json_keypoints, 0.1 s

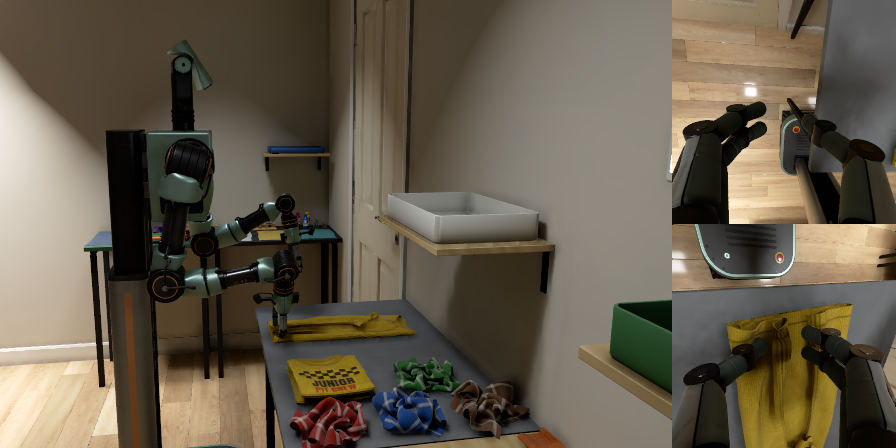R 313 -116 792, -2 42 -91, -2 91 42, 35, tips 0 -26 145, 12 25 147, -12 26 146. L 421 263 877, 18 -7 -98, 0 -100 7, 35, tips 0 27 145, 12 -26 146, -12 -25 146. Base. Camera 136 -1798 1413, 20 96 -18, 98 -20 1
{"right": {"points": [315.8, -167.2, 900.8, 313.6, -141.3, 780.5, 312.8, -91.7, 803.6], "thumb": [0.0, -26.3, 145.2], "index": [11.5, 25.4, 146.5], "middle": [-11.5, 25.6, 146.3]}, "left": {"points": [400.0, 271.4, 994.4, 421.2, 235.7, 878.4, 421.1, 291.0, 874.6], "thumb": [0.0, 26.9, 145.3], "index": [11.5, -25.8, 146.2], "middle": [-11.5, -25.4, 146.4]}, "base": [0.0, 0.0, 0.000]}

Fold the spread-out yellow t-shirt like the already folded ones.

{"right": {"points": [316.5, -165.1, 900.9, 313.8, -137.2, 780.8, 313.0, -86.3, 806.1], "thumb": [0.0, -28.3, 145.2], "index": [11.5, 26.5, 146.4], "middle": [-11.5, 26.1, 146.2]}, "left": {"points": [400.3, 271.2, 994.2, 421.5, 235.6, 878.2, 421.4, 291.0, 874.5], "thumb": [0.0, 27.0, 145.2], "index": [11.5, -25.9, 146.2], "middle": [-11.5, -25.1, 146.3]}, "base": [0.0, -0.2, 0.000]}
